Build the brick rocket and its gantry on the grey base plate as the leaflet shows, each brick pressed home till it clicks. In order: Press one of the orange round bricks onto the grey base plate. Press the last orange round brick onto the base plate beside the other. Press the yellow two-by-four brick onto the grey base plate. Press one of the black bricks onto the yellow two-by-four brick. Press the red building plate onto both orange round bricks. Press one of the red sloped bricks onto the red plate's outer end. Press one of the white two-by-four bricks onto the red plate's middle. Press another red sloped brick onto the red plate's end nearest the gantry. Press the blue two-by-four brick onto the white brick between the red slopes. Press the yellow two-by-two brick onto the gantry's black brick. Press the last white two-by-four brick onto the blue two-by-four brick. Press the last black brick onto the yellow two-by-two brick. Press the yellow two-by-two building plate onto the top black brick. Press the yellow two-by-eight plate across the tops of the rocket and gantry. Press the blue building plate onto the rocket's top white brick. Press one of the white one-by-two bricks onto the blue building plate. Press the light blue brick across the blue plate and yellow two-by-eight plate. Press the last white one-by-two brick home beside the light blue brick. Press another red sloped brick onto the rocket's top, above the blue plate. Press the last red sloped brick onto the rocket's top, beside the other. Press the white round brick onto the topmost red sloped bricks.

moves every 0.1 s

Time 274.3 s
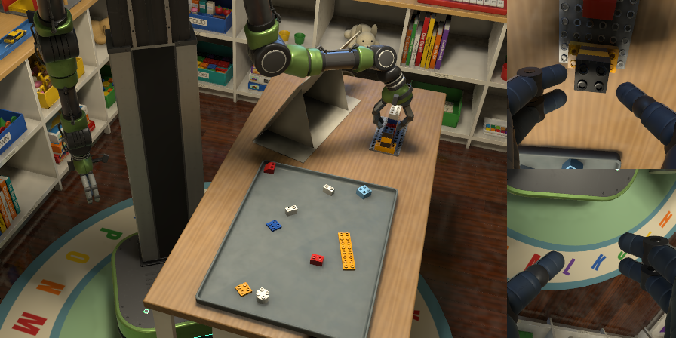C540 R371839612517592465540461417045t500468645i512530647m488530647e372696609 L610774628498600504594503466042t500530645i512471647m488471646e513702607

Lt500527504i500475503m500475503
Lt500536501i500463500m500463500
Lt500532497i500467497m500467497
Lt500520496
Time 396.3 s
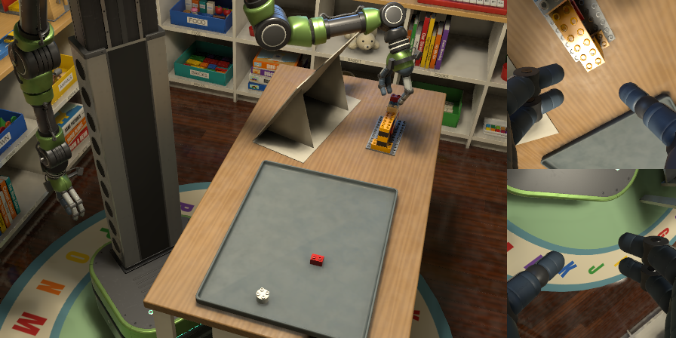C540 R360839593528592473567461436045t500468645i512530647m488530647e362696591 L609749628500600500550500414046t500532645i512469646m488469646e515696632

B500499447
B500499439
B500500435
B500500435
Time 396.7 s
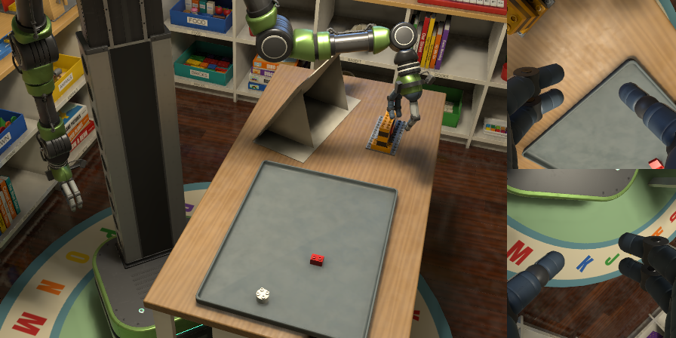C540 R357839604523592469554461425045t500468645i512530647m488530647e359696602 L609748594500600500534500406046t500532645i512469646m488469646e517696615

B500499441
B500499451
B500500465
B500500482
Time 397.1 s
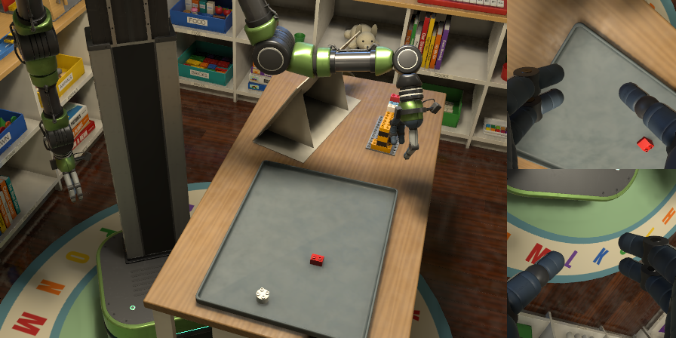C540 R356839614518592466542461418045t500468645i512530647m488530647e358696611 L604748566500600501520501402046t500532645i512469646m488469646e516696601

hold
hold
hold
hold
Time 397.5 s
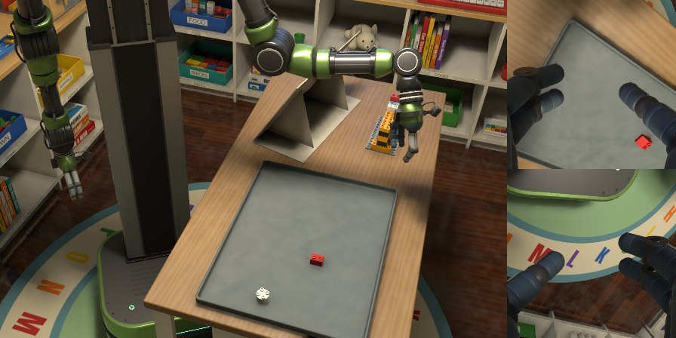C540 R357839615517592465542461418045t500468645i512530647m488530647e358696612 L604749565500600500519500402046t500532645i512469646m488469646e516696600

hold
R499503500 L499501500
R499508500e498504504 L499506500e500506500
R499517500e498513504 L499515500e500514500
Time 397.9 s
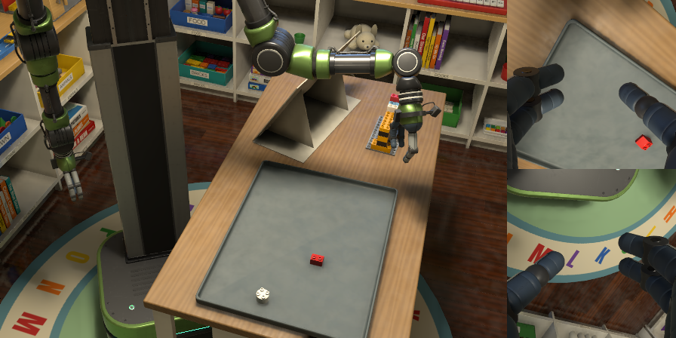C540 R356840615517592466542461418045t500468645i512530647m488530647e358696612 L604749565500600500519500402046t500532645i512469646m488469646e516697600

R500526500e500522500 L499524500e500522500
R500532500e503529495 L499529500e500526500
R499532501e501528498 L499529500e500527500
R499527500e494522510 L500524500e500527500
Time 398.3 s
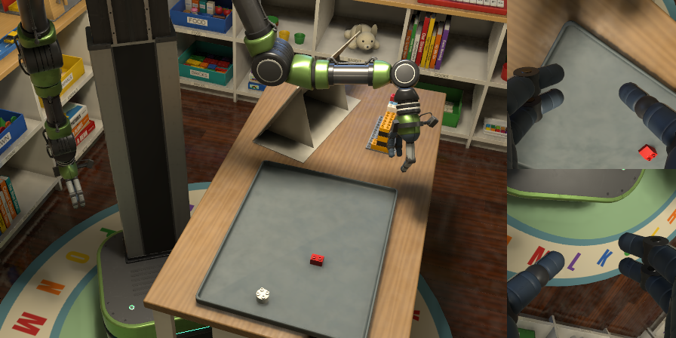C540 R357849615517592465542461418045t500468645i512530647m488530647e359705609 L604758565500600500519500402046t500532645i512469646m488469646e516704600

R499518501e493512514 L499515500
Re494504512 L499507500
hold
hold
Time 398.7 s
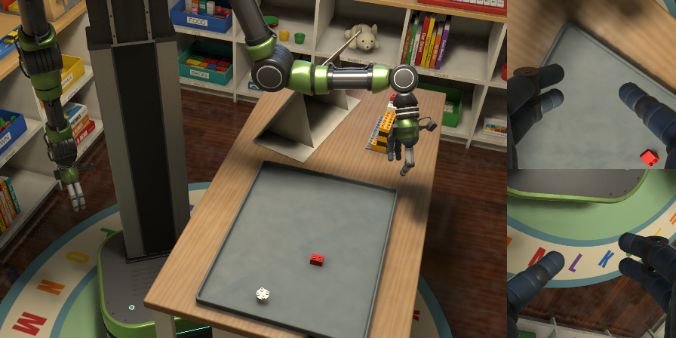C540 R357851615517592466542461418045t500468645i512530647m488530647e358708612 L603761565500600500519500402046t500532645i512469646m488469646e516709600

hold
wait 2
L493503493500507500500
L486506486500515500500
L476510476500525500500
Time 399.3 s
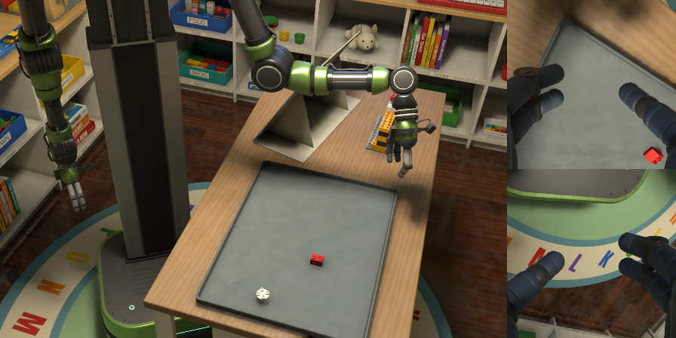C540 R357851615517592466542461418045t500468645i512530647m488530647e358708612 L602761563500600500513500401046t500532645i512469646m488469646e516709600

L469513468500532500500
L464515463500537500500
L462516461500540500500
L461517460500542500500
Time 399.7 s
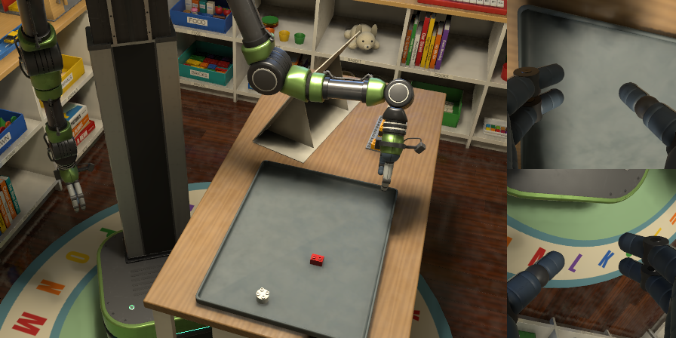C540 R357851615517592466542461418045t500468645i512530647m488530647e358708612 L591766553500600501475501403046t500532645i512469646m488469646e514709597

L461516459499542500500
L461516459499542501500
L460516459499542501500
L460517460500542501500
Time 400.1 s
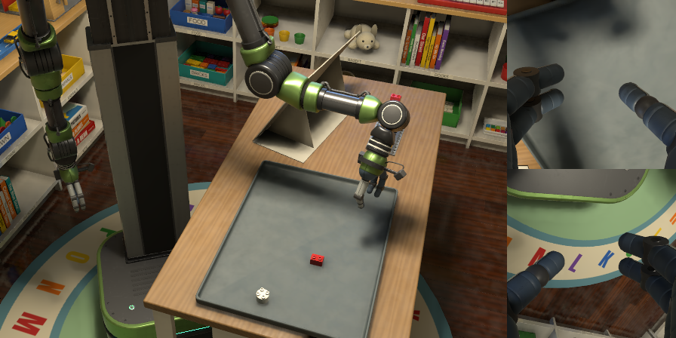C540 R357851615517592466542461418045t500468645i512530647m488530647e358708612 L578771540501600500433501426046t500532645i512469646m488469646e513709592

L460517460500542501500
L461516459500541501500
L461516459500541501500
L460516460500542501500
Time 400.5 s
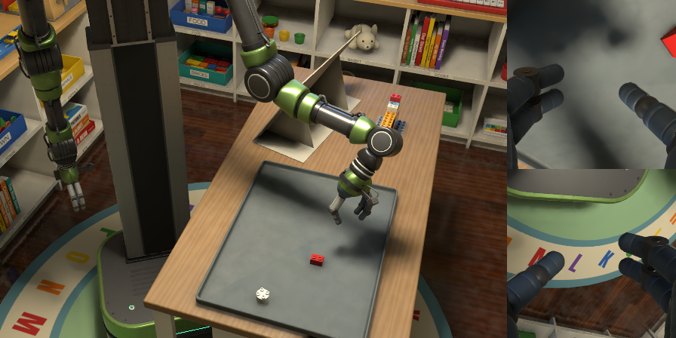C540 R357851615517592466542461418045t500468645i512530647m488530647e358708612 L566776527500600500407500464046t500532645i512469646m488469646e513707584

L460516460499541500500
L462516463499539500500
L466515466500536500500
L473516473500529501500
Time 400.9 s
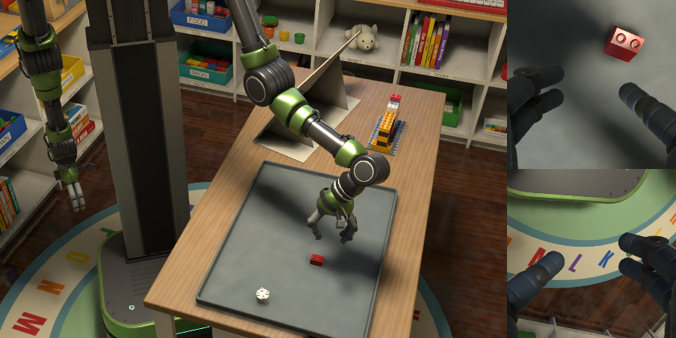C540 R357851615517592466542461418045t500468645i512530647m488530647e358708612 L553781515500600500400500507046t500532645i512469646m488469646e513704574

L479517480500521501500
L488513488500513500500
L494508495500506500500
hold
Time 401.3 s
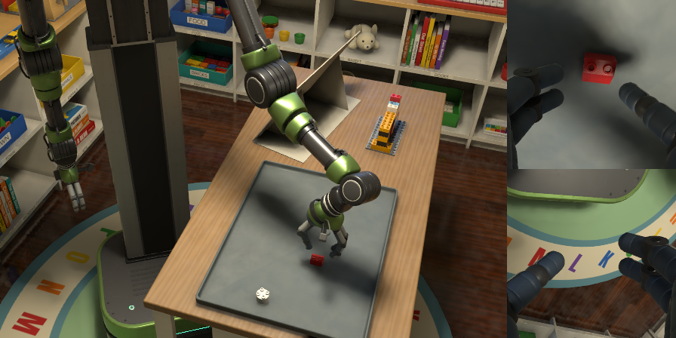C540 R357851615517592466542462418045t500468645i512530647m488530647e358708612 L548786510500600500403500526046t500532645i512469646m488469646e514701568

L499501500
hold
hold
L497506501500501500500
L496511502499502500500
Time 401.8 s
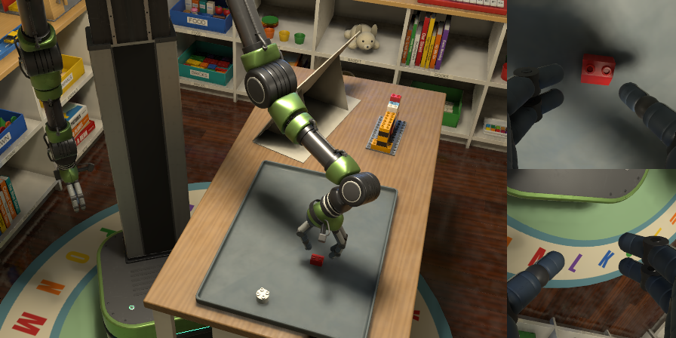C540 R357851615517592466542461418045t500468645i512530647m488530647e358708612 L548786510500600500404500527046t500532645i512469646m488469646e514700568

L495517502499503500500
L497520501
L498520501
L499517500t500497500i500504500m500504500
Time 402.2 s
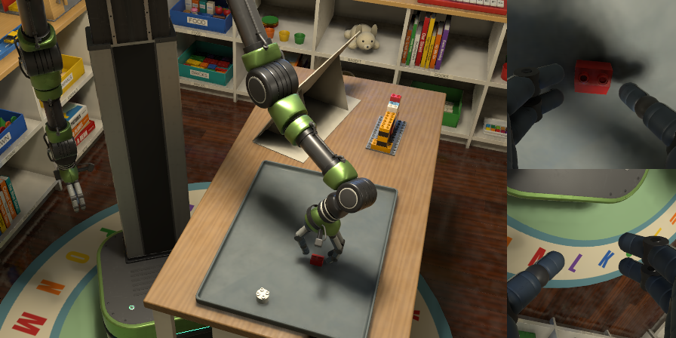C540 R357851615517592466542461418045t500468645i512530647m488530647e358708612 L547792510500600500404500529046t500532645i512469646m488469646e515699566

L499513500t500489500i500512500m500512500
hold
L499504501t500489500i500512500m500512500
Lt500497500i500501500m500501500
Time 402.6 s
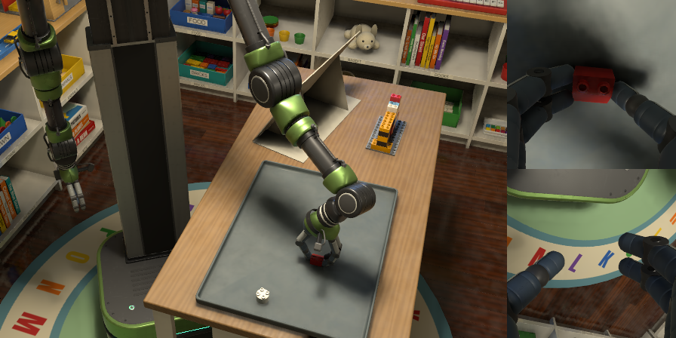C540 R357851615517592466542461418045t500468645i512530647m488530647e358708612 L547794510500600500404500529028t500524646i512479647m488478647e516697564

Lt500490496i500508497m500507497
Lt500479490i500516493m500516493
Lt500472486i500523490m500523490
L500500500t500474488
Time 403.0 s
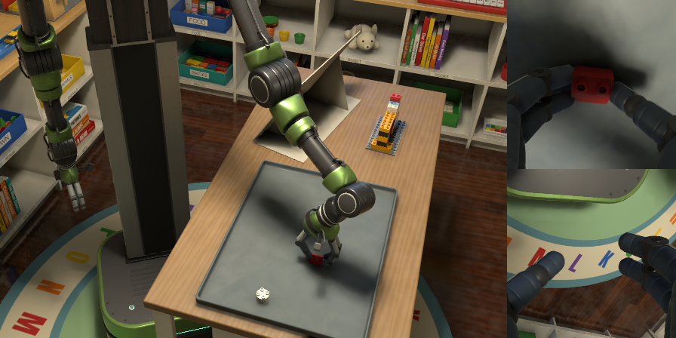C540 R357851615517592466542461418045t500468645i512530647m488530647e358708612 L546795511500600500404500529025t500521644i512479646m488479646e516698564

L500491500i500523491m500523491
L501481501
L502475506500497500500
L505474513500493500500
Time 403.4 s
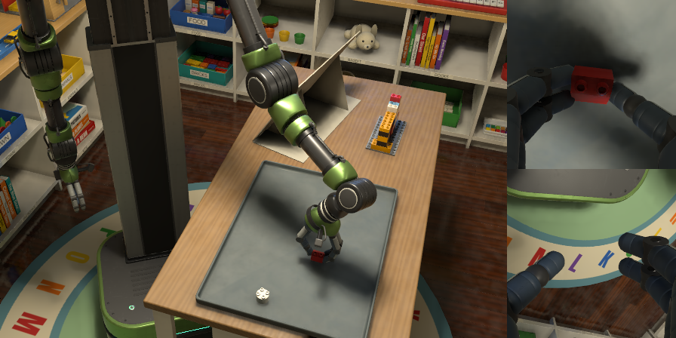C540 R357851615517592466542462418045t500468645i512530647m488530647e358708612 L547790511500600499404500529025t500521644i512479646m488479646e514700567

L511478527500484500500
L517483539500476499500
L522487551500469499500
L525488559500465500500
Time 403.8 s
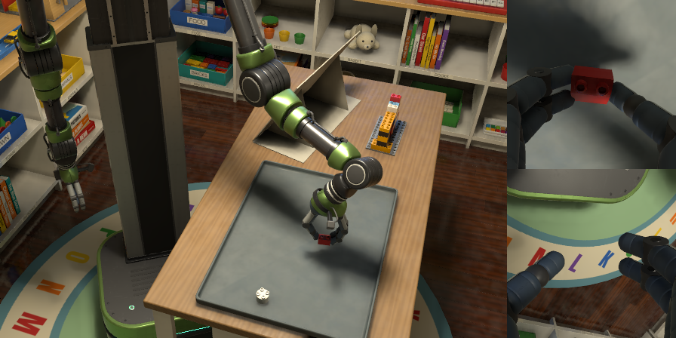C540 R357851615517592466542461418045t500468645i512530647m488530647e358708612 L552783521501600499400501506025t500521644i512479646m488479646e510707579

L527488563500463500500
L527488564501461500500
L527488564501461500500
L527488564501461500500
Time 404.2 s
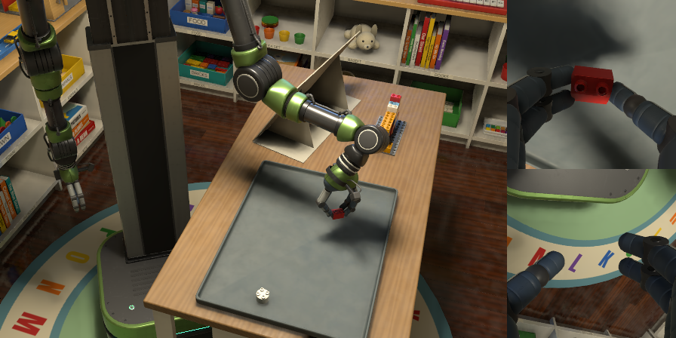C540 R357851615517592466542461418045t500468645i512530647m488530647e358708612 L561779541501600500406500465025t500521644i512479646m488479646e505712592

L528488565501461499500
L528488565501461499500
L528488564501461499500
L527488564501461499500
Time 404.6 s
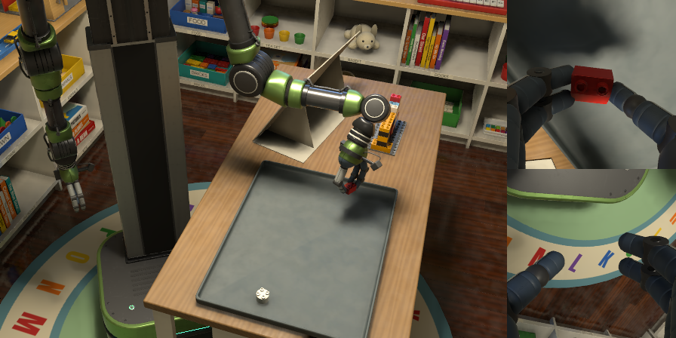C540 R357851615517592466542461418045t500468645i512530647m488530647e358708612 L571775561501600501430501428025t500521644i512479646m488479646e502713601

L528488564501461499500
L528488564501460500500
L528488564501461500500
L528488564501461500500
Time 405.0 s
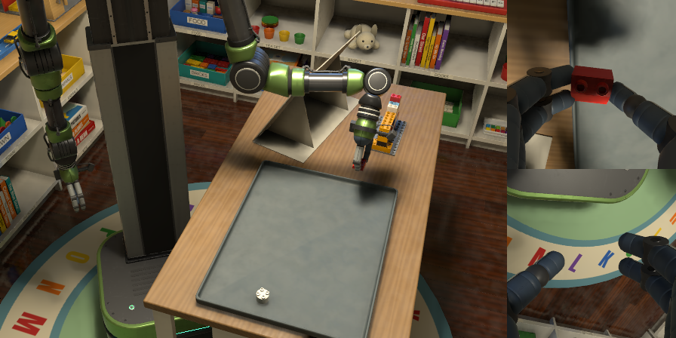C540 R357851615517592466542461418045t500468645i512530647m488530647e358708612 L581771582500600501468501405025t500521644i512479646m488479646e501714606

L528488564501461499500
L528488564501461499500
L528488564501461499500
L528488564501461500500
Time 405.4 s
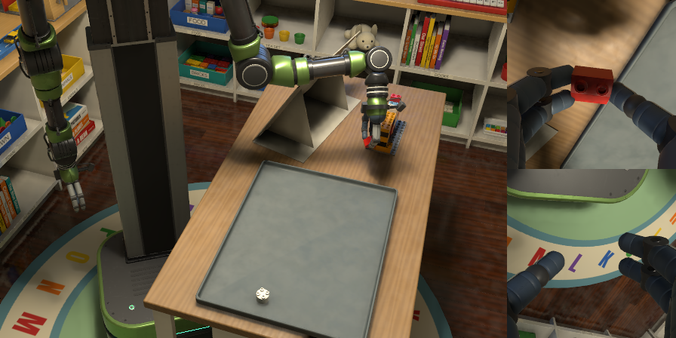C540 R357851615517592465542461418045t500468645i512530647m488530647e358708612 L591767602500600502511502401025t500521644i512479646m488479646e504713610

L528488564501461500500
L528488564501461500500
L528488563501461500500
L527487563501461500500
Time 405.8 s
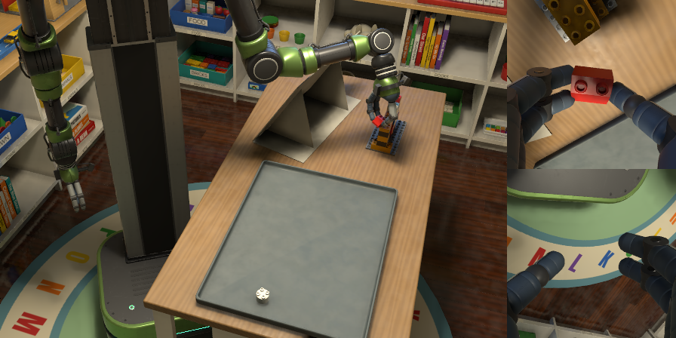C540 R357851615517592465542461418045t500468645i512530647m488530647e358708612 L601763623498600501553502415025t500521644i512479646m488479646e509711615

L527487563502461500500
L527488561502462500500
L524490554501466500500
L520492546501471499500
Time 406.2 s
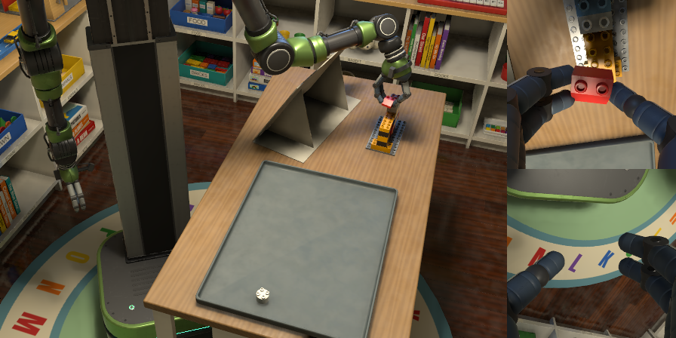C540 R357851615517592465542461418045t500468645i512530647m488530647e358708612 L610759642496600501583504444025t500521644i512479646m488479646e517708621

L514500533501479499500
L509507522501486499500
L505509511
hold
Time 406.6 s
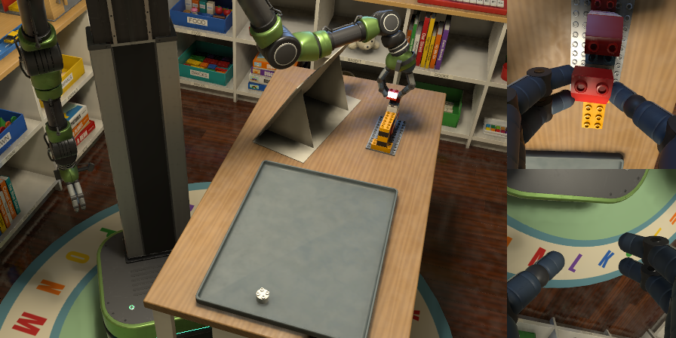C540 R357851615517592465542461418045t500468645i512530647m488530647e358708612 L614760651497600501592503461025t500521644i512479646m488479646e520706624

hold
Lt500475489i500524490
hold
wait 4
L499501498
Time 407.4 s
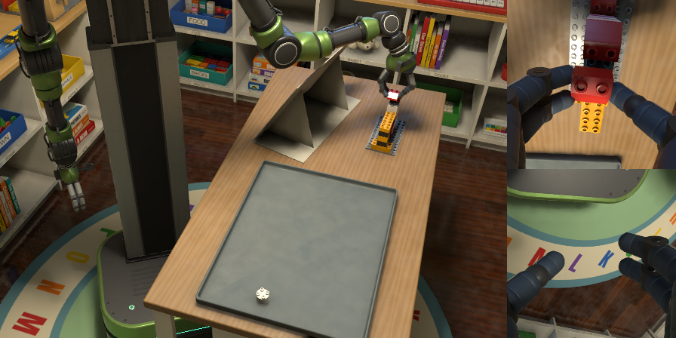C540 R357851615517592465542461418045t500468645i512530647m488530647e358708612 L615760652497600501592503462025t500521644i512479646m488479646e521706624

hold
hold
hold
L502500499500499501500
L505501498501498501500
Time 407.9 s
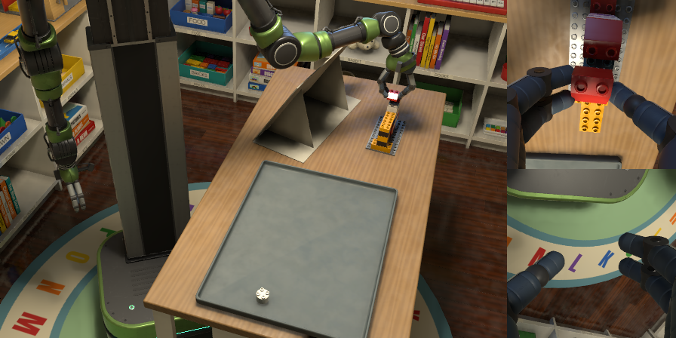C540 R357851615517592465542461418045t500468645i512530647m488530647e358708612 L615761651497600501593504462025t500521644i512479646m488479646e521706624

L505504498
L503509498
L500513499
L500515500
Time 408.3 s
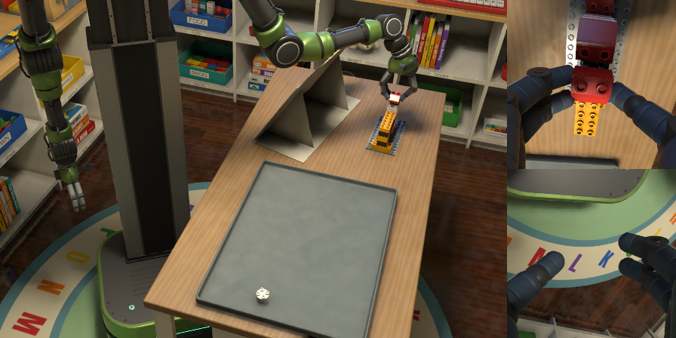C540 R357851615517592465542461418045t500468645i512530647m488530647e358708612 L616763651496600502593505464025t500521644i512479646m488479646e522705624

L499512501
L500507502
L500504502
L500503501
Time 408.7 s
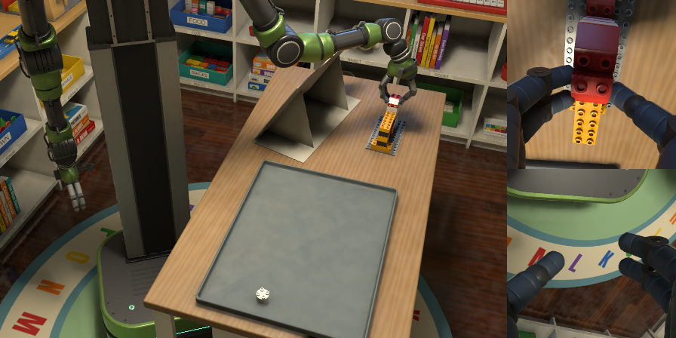C540 R357851615517592465542461418045t500468645i512530647m488530647e358708612 L616766651496600502593505464025t500521644i512479646m488479646e522705624

L500504500
L500505500
L499508499
L499510499
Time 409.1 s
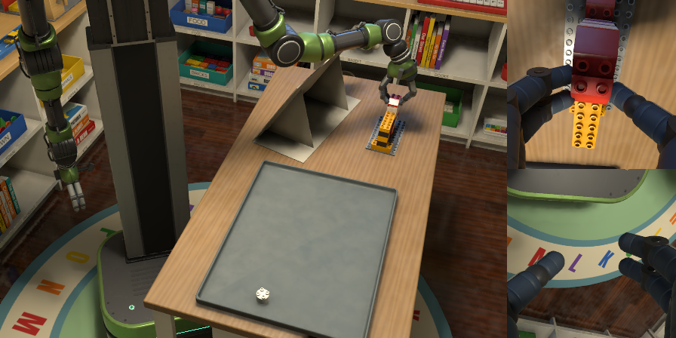C540 R357851615517592465542461418045t500468645i512530647m488530647e358708612 L617767652496600502593504464025t500521644i512479646m488479646e523705625

L499513499t500476490m500524491
L499515499
R500502500
hold
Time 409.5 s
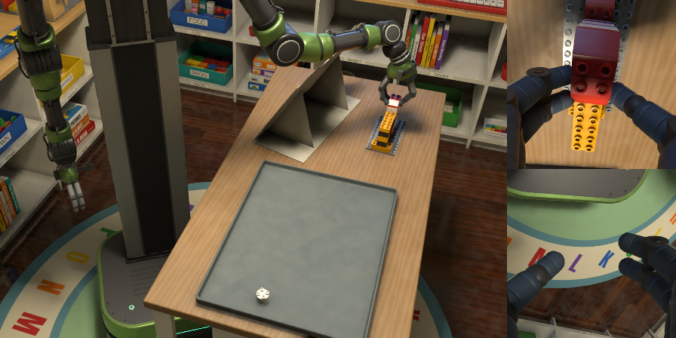C540 R356852615518592466542461418045t500468645i512530647m488530647e358708612 L617768652497600502593504464025t500521644i512479646m488479646e523704625

Lt500474488i500522491m500523491
hold
hold
L499506499
L498501499t500481492i500518494m500518494
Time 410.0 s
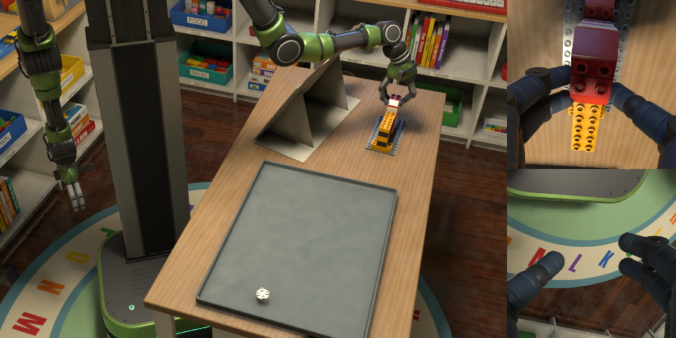C540 R356852615518592466542461418045t500468645i512530647m488530647e358708612 L617768652497600502593504464025t500520643i512478646m488478646e523704625

L498500499t500493498i500506499m500506499
Lt500501500i500499500m500499500
Lt500502500i500498500m500498500
Lt500502500i500497500m500497500
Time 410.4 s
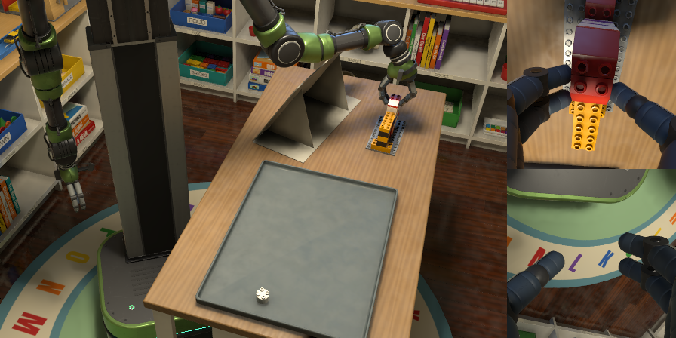C540 R357851615517592465542461418045t500468645i512530647m488530647e358708612 L617768652496600502593505464030t500523644i512476646m488476646e523705625

Lt500502500i500497500m500497500
Lt500502500
hold
L500498499t500504500i500496500m500496500
L500488499t500505501i500496500m500496500
